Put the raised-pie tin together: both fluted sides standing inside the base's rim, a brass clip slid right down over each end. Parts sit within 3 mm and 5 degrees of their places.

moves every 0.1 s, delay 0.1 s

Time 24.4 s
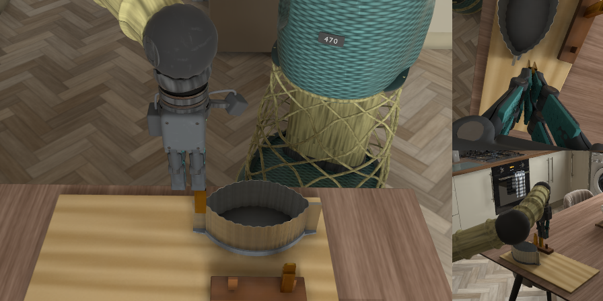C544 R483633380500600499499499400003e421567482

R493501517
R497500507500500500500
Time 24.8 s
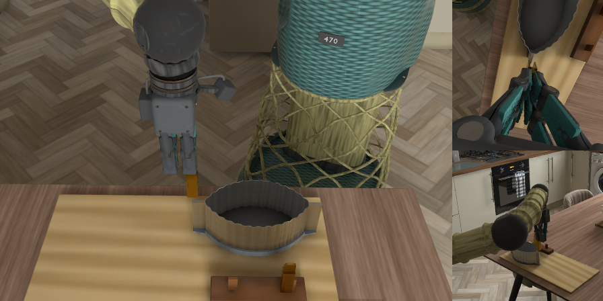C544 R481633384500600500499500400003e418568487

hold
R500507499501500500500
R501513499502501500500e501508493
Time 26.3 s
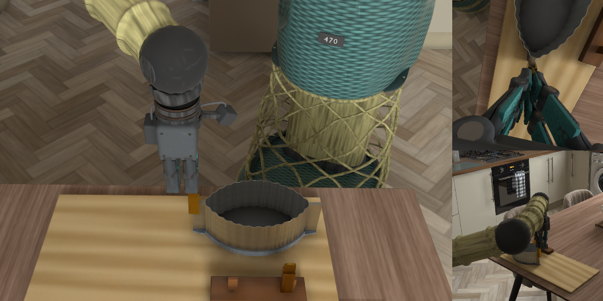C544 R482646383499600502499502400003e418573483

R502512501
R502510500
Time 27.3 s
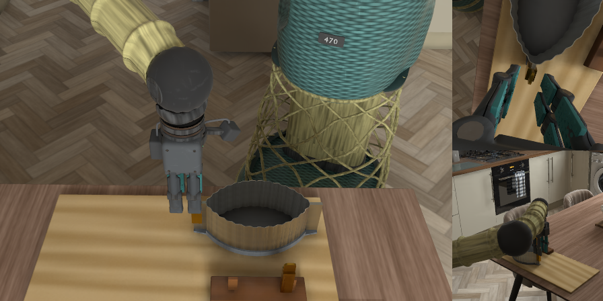C544 R483651384499600502499502400039e418575482

hold
R503493498500500498500
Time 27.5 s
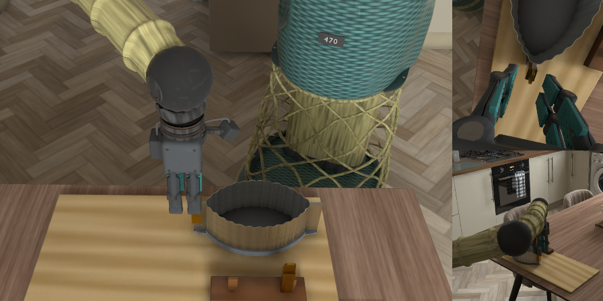C544 R483651384499600502499502400039e419575482

R507480495500500496500
R516474487500500491500
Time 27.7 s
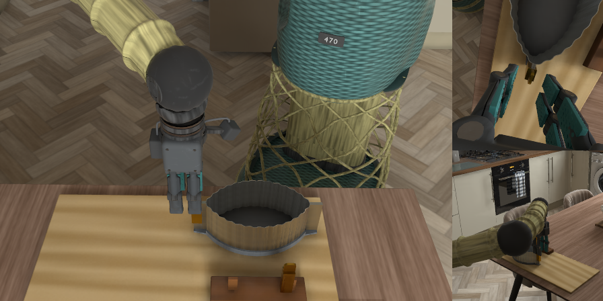C544 R484649383501600502499502400039e419574482

R530477477499500484500
R538486470499500479500
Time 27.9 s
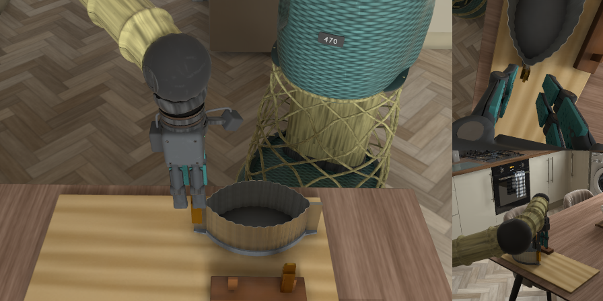C544 R488643379509600502499502400039e420575479

R540493467499500477500
R541496466499500476500
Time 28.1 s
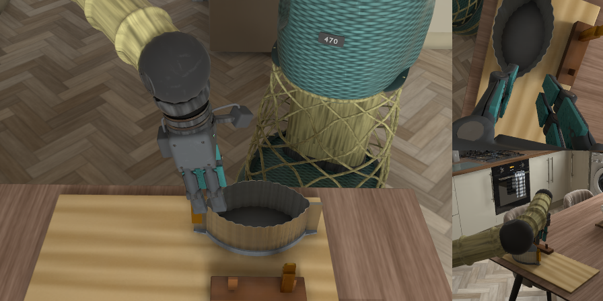C544 R497640373525597501499502400039e422580474

R542497466499500475500
R542499466499500475500
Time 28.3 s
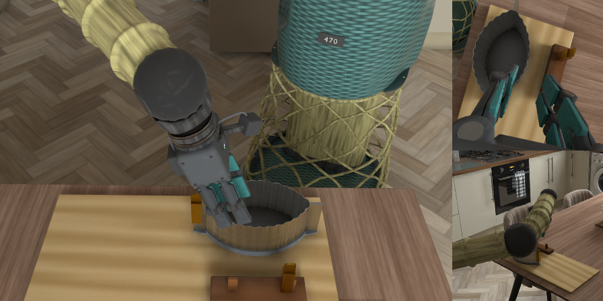C544 R506639365542591501500502400039e424587468

R541502467499500476500
R534506472499500479500
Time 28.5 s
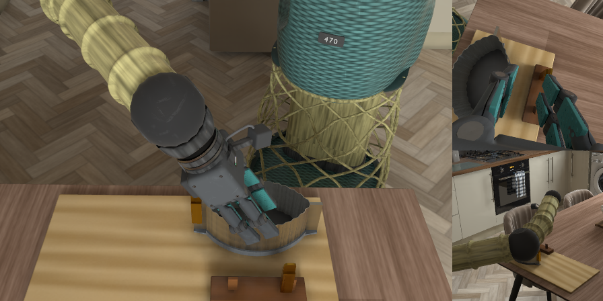C544 R515639358558582501500502400039e428595462

R523512481499501485500
R512511490499501492500
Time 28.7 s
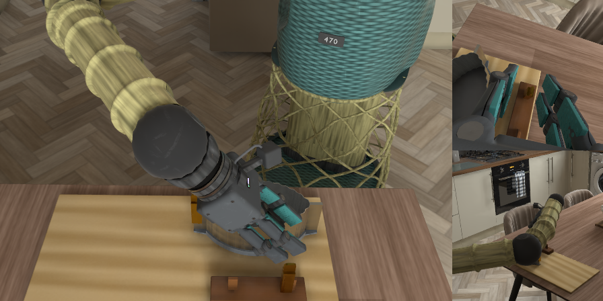C544 R522641352568573501500502400039e430602459

R506505496
hold
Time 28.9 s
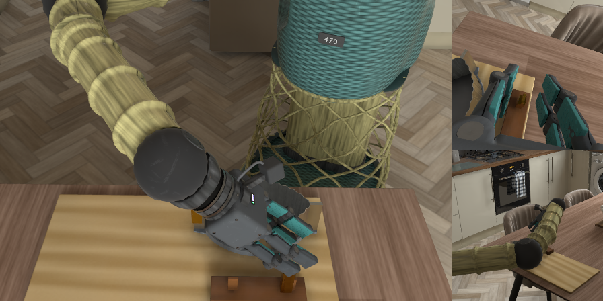C544 R524643351571570501500501400039e430604458

R500501501
hold
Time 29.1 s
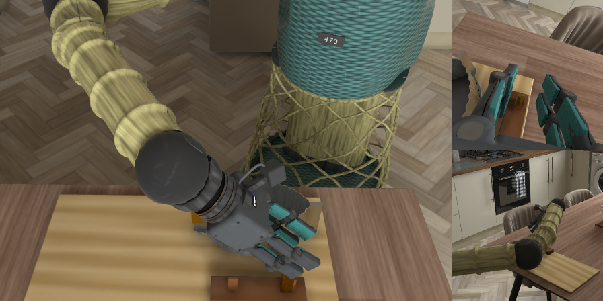C544 R525643351571570501500501400039e430604458

hold
R501510499500500499500
